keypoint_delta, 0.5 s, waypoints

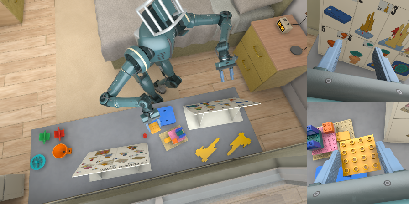R -13 1076 241, 25 81 -54, -91 -1 -42, 63. L 467 997 543, 23 57 -79, -96 -1 -29, 55. Base. Camera 1256, -2 93 36, 100 2 0

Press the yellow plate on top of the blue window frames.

R625480513480490470496492497 L500500500500500500500500500 B500500500
